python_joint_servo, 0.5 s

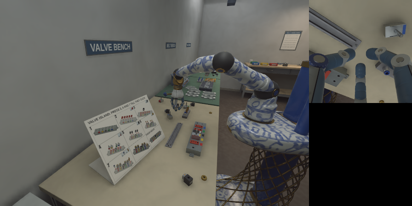R joints -21 60 -67 95 60 68 44, 524 -173 126, -1 1 -100, -26 -97 0, 21, tips 0 -18 146, 16 10 147, -16 9 147. Torso joints 593. Base. Camera 632 798 565, 5 -92 -38, -100 -6 1
arm.servo_j([-0.372, 1.056, -1.161, 1.659, 1.041, 1.181, 0.768])
arm.gripper.move(0.021)
arm.move_thumb(0.000, -0.018, 0.146)
arm.move_index(0.016, 0.010, 0.147)
arm.move_middle(-0.016, 0.009, 0.147)
torso.move(0.593)
base.move(0.000, 0.000, 0.000)

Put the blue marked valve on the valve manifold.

arm.servo_j([-0.126, 1.270, -1.167, 1.341, 1.166, 1.277, 1.443])
arm.move_thumb(0.000, -0.019, 0.146)
